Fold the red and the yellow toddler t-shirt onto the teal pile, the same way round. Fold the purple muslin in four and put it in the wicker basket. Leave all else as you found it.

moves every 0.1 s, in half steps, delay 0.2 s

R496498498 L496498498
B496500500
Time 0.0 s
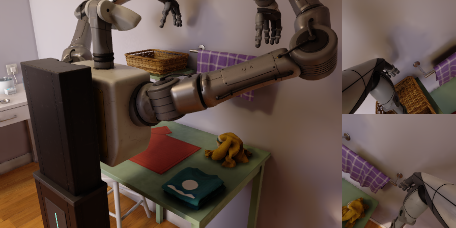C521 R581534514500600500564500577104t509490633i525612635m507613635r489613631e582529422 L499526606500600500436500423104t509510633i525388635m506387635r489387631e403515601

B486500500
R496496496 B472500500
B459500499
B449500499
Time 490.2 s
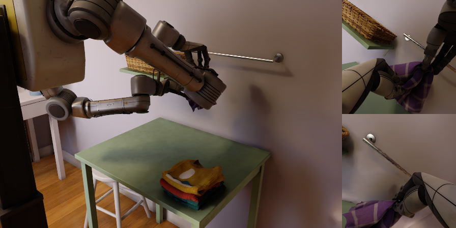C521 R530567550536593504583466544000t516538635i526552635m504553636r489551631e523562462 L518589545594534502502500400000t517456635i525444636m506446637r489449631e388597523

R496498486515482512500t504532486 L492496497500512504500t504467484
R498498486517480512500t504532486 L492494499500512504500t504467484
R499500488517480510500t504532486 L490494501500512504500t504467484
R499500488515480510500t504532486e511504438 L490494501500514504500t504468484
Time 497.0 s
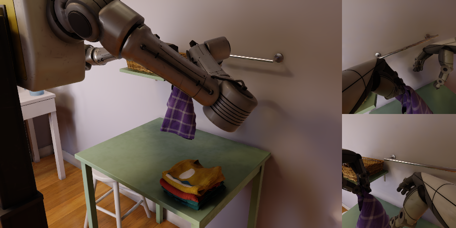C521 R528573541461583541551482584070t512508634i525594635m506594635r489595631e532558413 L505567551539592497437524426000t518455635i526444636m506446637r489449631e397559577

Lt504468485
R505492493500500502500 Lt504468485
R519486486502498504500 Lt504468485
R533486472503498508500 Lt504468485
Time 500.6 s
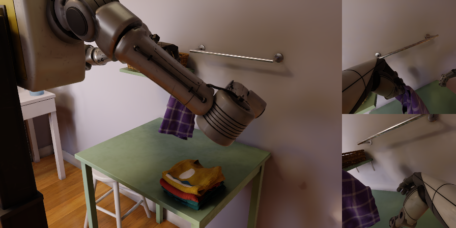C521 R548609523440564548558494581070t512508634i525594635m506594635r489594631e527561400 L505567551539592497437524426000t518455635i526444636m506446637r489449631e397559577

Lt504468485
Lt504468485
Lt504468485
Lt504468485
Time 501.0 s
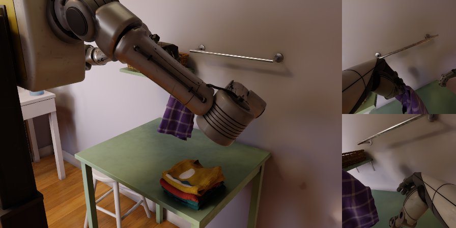C521 R548609523440564548558494581070t512508634i525594635m506594635r489594631e527561400 L505567551539592497437524426000t518455635i526444636m506446637r489449631e397559577

Lt504468485
Lt504468485
Lt504468485
Lt504468485
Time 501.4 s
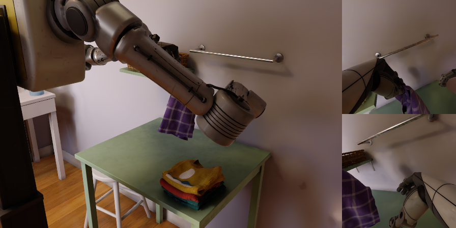C521 R548609523440564548558494581070t512508634i525594635m506594635r489594631e527561400 L505567551539592497437524426000t518455635i526444636m506446637r489449631e397559577

Lt504468485
Lt504468485
Lt504468485
Lt504468485
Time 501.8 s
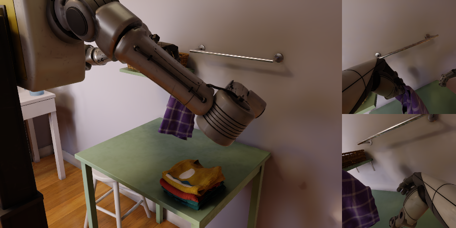C521 R548609523440564548558494581070t512508634i525594635m506594635r489594631e527561400 L505567551539592497437524426000t518455635i526444636m506446637r489449631e397559577

Lt504468485
Lt504468485
Lt504468485
Lt504468485
Lt504468485
Lt504468485
L498498498504502504500t504468485
L498498498507502507500t504468485
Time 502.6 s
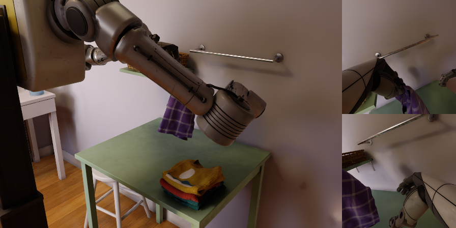C521 R548609523440564548558494581070t512508634i525594635m506594635r489594631e527561400 L505567551539592497437524426000t518455635i526444636m506446637r489449631e397559577

L502496500511504511500t504468485
L504496500514506515500t504468485
L504498498516506518500t504468485
L504498498516504518500t504468485
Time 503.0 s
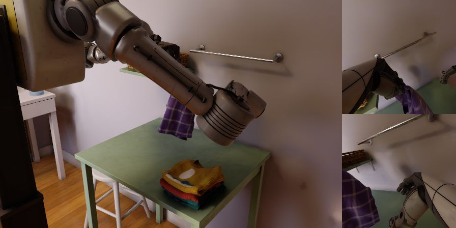C521 R548609523440564548558494581070t512508634i525594635m506594635r489594631e527561400 L505567552534594502434525429000t518455635i526444636m506446637r489449631e399557577

L506496497516504516500t504468485
L506496497518506516500t504468485e532464502
L504496500518506518500t504468485
L504498500516506518500t504468485
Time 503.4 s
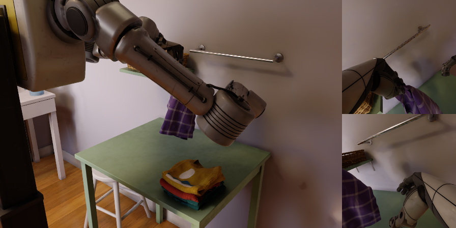C521 R548609523440564548558494581070t512508634i525594635m506594635r489594631e527561400 L507567551521597512428524435000t518455635i526444636m506446637r489449631e406551577

L504498498516506518500t504468485
L504498498516506518500t504468485
L504496498516506518500t504468485
L504498498516504516500t504468485
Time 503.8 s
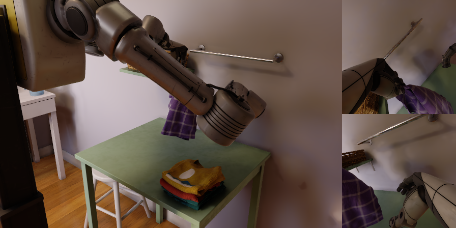C521 R548609523440564548558494581070t512508634i525594635m506594635r489594631e527560400 L508567552509597524422522441000t518455635i526444636m506446637r489449631e412544577

L504498498516502516500t504468485
L504498500516502518500t504468485
L506498497516500520500t504469485
L506500497516498518500t504469485e538472480
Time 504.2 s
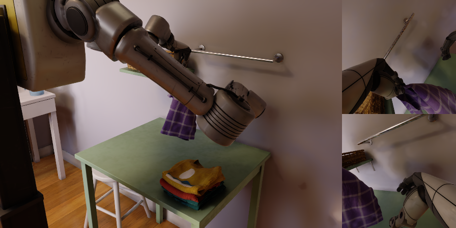C521 R548609523440564548558494581070t512508634i525594635m506594635r489594631e527560400 L509567552497594535418518446000t518455635i526444636m506446637r489449631e419539575

L506500497516498518500t504468485e538458484
L504498500516498518500t504468485e539448486
L504498500516498518500t504469485e538444484
L504500498516498518500t504469485e538444480
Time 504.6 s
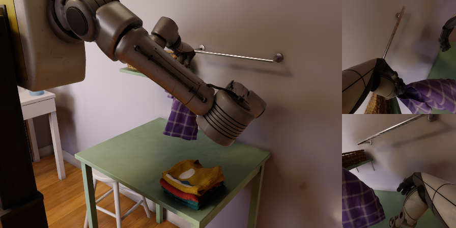C521 R548609523440564548558494581070t512508634i525594635m506594635r489594631e527560400 L510568552485588545416513447000t518455635i526444636m506446637r489449631e426533571

L504500498516498518500t504469485e538446476
L504498498514498519500t504468485e541448469
L504498498514498519500t504468485e537452468
L504500500516498518500t504469485e536454464
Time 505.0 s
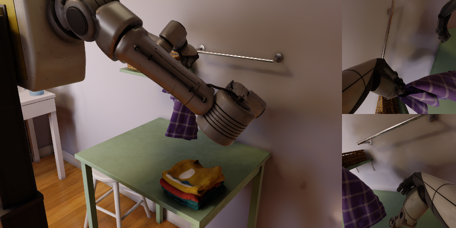C521 R548609523440564548558494581070t512508634i525594635m506594635r489594631e527560400 L511568552471578556416507447000t518455635i526444636m506446637r489449631e434521567

L504500500514498517500t504469485e534466462
L502498500512498515500t504469485m499512494e527474467
L500498500509498511500t504469485e521478472
L500500498507500507500t504469485
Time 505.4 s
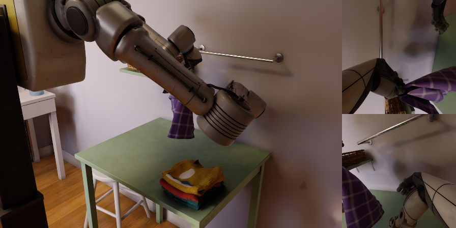C521 R548609523440564548558494581070t512508634i525594635m506594635r489594631e527560400 L512568553461568563416502446000t518455635i526444636m506446636r489449631e441511560

Lt504469485e512490485
L496498500t504469485
Lt504469485
Lt504469485
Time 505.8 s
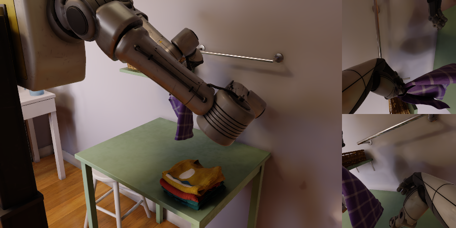C521 R548609523440564548558494581070t512508634i525594635m506594635r489594631e527560400 L513568553457562566416500445000t518455635i526444636m505446636r489449631e445508556

Lt504469485
Lt504469485
Lt504469485
L496498498t504469485
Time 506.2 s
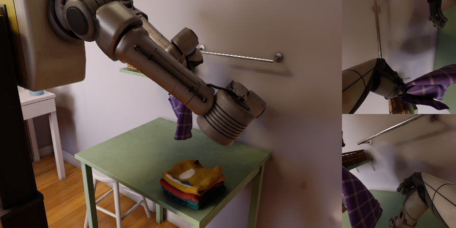C521 R548609523440564548558494581070t512508634i525594635m506594635r489594631e527560400 L513567553457562566416500445000t518455635i526444636m505446636r489449631e444507557

Lt504469485
Lt504469485
Lt504469485
Lt504469485
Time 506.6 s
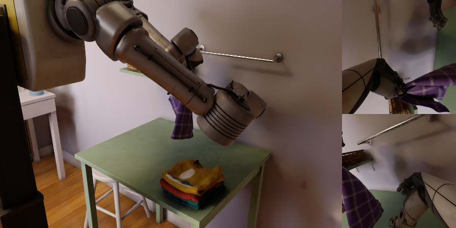C521 R548609523440564548558494581070t512508634i525594635m506594635r489594631e527560400 L513567553457562566416500445000t518455635i526444636m505446636r489449631e444507557

Lt504469485
Lt504469485
Lt504469485
Lt504469485
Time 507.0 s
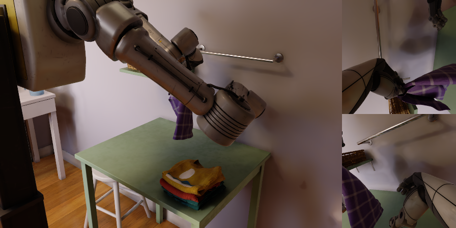C521 R548609523440564548558494581070t512508634i525594635m506594635r489594631e527560400 L513567553457562566416500445000t518455635i526444636m505446636r489449631e444507557

Lt504469485
Lt504469485
Lt504469485
Lt504469485
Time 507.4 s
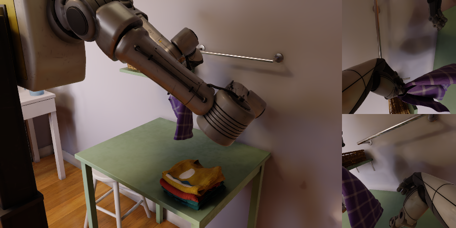C521 R548609523440564548558494581070t512508634i525594635m506594635r489594631e527560400 L513567553457562566416500445000t518455635i526444636m505446636r489449631e444507557

Lt504469485
Lt504469485
Lt504469485
Lt504469485
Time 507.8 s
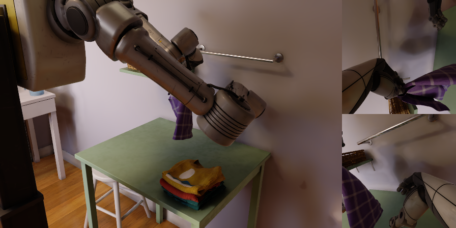C521 R548609523440564548558494581070t512508634i525594635m506594635r489594631e527560400 L513567553457562566416500445000t518455635i526444636m505446636r489449631e444507557

Lt504469485
Lt504469485
Lt504469485
Lt504469485
Rt500499500i500502500m500502500r500502500 Lt504469485
R496498496498504500500t499495500i500506500m500505500r500505500 L498498500500498500500t504469485
R493498495498508500500t499493500i500507500m500507500r500507500 L500498502500496500500t504469485e509488487
R489498493498514498500 L504498504500496500500t504469485e512482483
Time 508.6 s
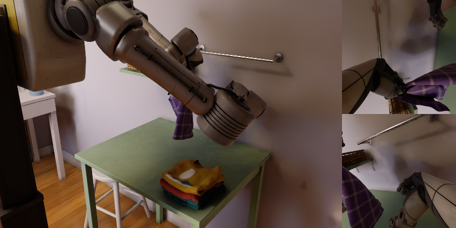C521 R548609523440564548558494581071t511507634i525594635m506594635r489595631e527560400 L513567553457562566416500445000t518455635i526444636m505446636r489449631e444507557

R483500492496520498500 L509496505500494500500t504469485e512490481
R481502492496522500500 L509496505500494500500t504469485e508498483
R479500494498522500500 L509496507500494498500t504469485e510500483
R479502494498522500500 L507498507500494498500t504469485
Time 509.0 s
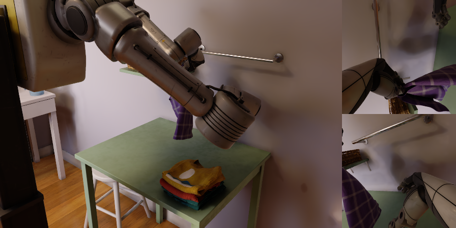C521 R547609522444565551564496576084t510501634i525601635m506601635r489601631e525561396 L514568554455562565418500443000t518455635i526444636m505446636r489449631e446505554

R481504496496522498500 L507498507500492498500t504469485
R482504498496522498500 L507498505498492500500t504469485
R480504498496522498500 L509498505498494500500t504469485
R480506498496522500500 L507498505500494498500t504469485
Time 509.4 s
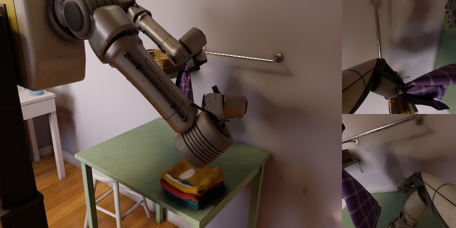C521 R544610521454567558577498563085t510500634i525601635m506601635r489602631e513573393 L516567555452562562421500438000t518454635i526443636m505446636r489449631e448505551

R480506500498522500500 L505498506500494498500t504469485
R480506500498522498500 L505498506500494498500t504469485
R480506500498522498500 L507498505500494498500t504469485
R478508502500522500500 L507496505t504469485
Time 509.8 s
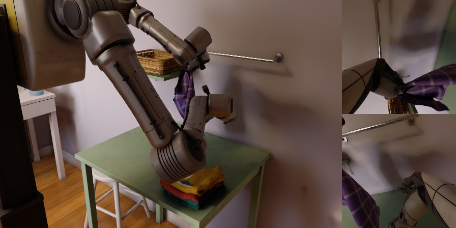C521 R541611521462568563586500552085t510500634i525601635m506601635r489602631e499584396 L518568556449563559424500435000t518454635i526443636m505446636r489449631e449506549

R478508502504522502500e433540528 L504496504500496500500t504469485
R476510505504522502500e429538530 L505498506500494500500t504469485
R475510507504522500500e424534537 L505498506500494498500t504469485
R473512509504522500500e418530541 L504498504500496498500t504469485
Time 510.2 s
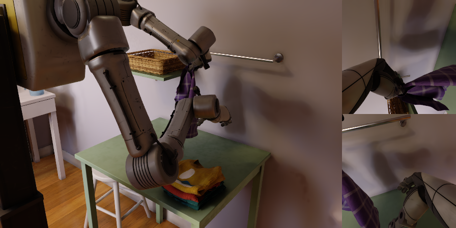C521 R537613521475568569594500535085t510500634i525601635m506601635r489602631e484594401 L521567557447563556427500431000t518454635i526443636m505446636r489449631e450507546

R469512511504522500500e418526545 L502498504500496498500t504469485
R467514514504522502500e426520540 L502498504500496500500t504469485
R469514513504522502500e435514535 L502496504500496500500t504469485
R470516515504522500500e441510533 L504498502500496498500t504469485
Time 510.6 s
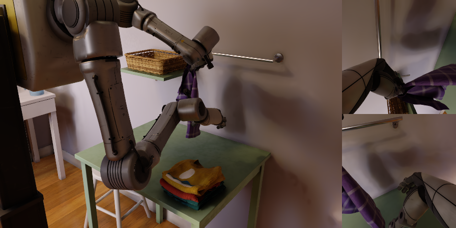C521 R533616523486566574598499519085t510500634i525601635m506601635r489602631e466600409 L522568558445564554430500428000t518454635i526443636m505446636r489449631e452508543

R468516516506522499500e443508532 L504498504500494498500t504469485
R470514515506520499500e447504532 L502498504t504469485
R473512515504516500500e453502531 L500496502500496500500t504469485
R479508510502512500500e467500526 Lt504469485
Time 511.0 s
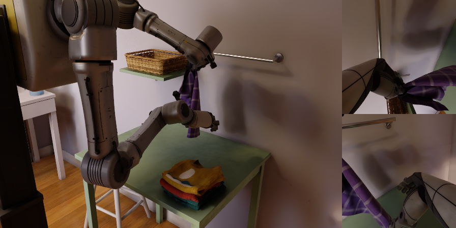C521 R527619526498563577600500502085t510500634i525601635m506601635r489602631e452603415 L524568559443564551433500426000t518454635i526443637m505446636r489449631e453510540

R483506508502508502500e482500516 L498498500t504469485
R490502505502504500500e495500509 L498498500t504469485
R496500500500502500500e500500504 Lt504469485
Re504500504 Lt504469485
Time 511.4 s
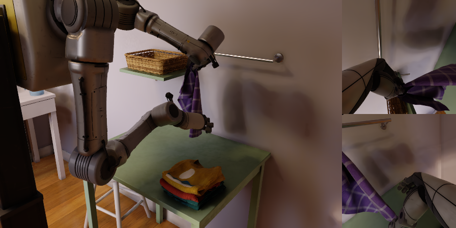C521 R524621529506562578600500493085t510500634i525601635m506601635r489602631e444603420 L524567559442564550434500424000t518454635i526443637m505446636r489449631e453510538

Lt504469485
Lt504469485
L496498500500498500500t504469485
Lt504469485
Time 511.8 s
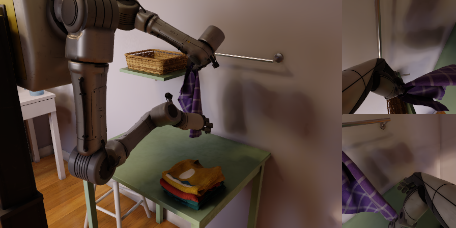C521 R523622529506562578600500492085t510500634i525601635m506601635r489602631e444603420 L525567559442564550434500425000t518454635i526443637m505446636r489449631e453510538

L496498498t504469485
Lt504469485
Lt504469485
Lt504469485
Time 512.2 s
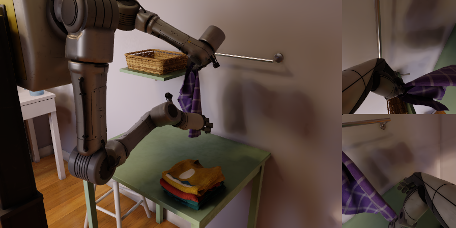C521 R523622529506562578600500492085t510500634i525601635m506601635r489602631e444603420 L525568559442564550435500424000t518454635i526443637m505446636r489449631e454511537

Lt504469485
Lt504469485
Lt504469485
Lt504469485
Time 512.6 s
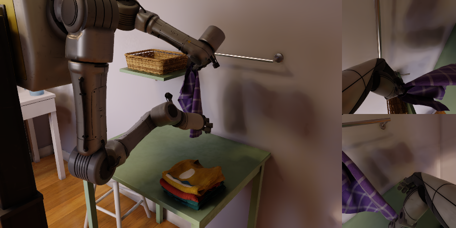C521 R523622529506562578600500492085t510500634i525601635m506601635r489602631e444603420 L524568559442564550435500424000t518454635i526443637m505446636r489449631e454511537

Lt504469485
Lt504469485
Lt504469485
Lt504469485
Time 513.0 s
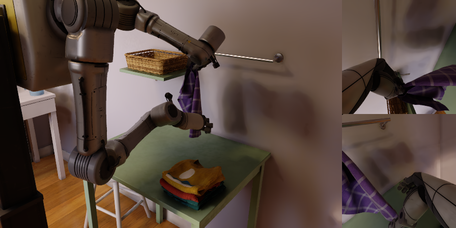C521 R523622529506562578600500492085t510500634i525601635m506601635r489602631e444603420 L524568559442564550435500424000t518454635i526443637m505446636r489449631e454511537

Lt504469485
R496502504 Lt504469485
R497506512e515502506 Lt504469485
R498512522e529502507 Lt504469485
R501516528e537502508 Lt504469485
R503520530e542500512 Lt504469485
R505522530e545500511 Lt504469485
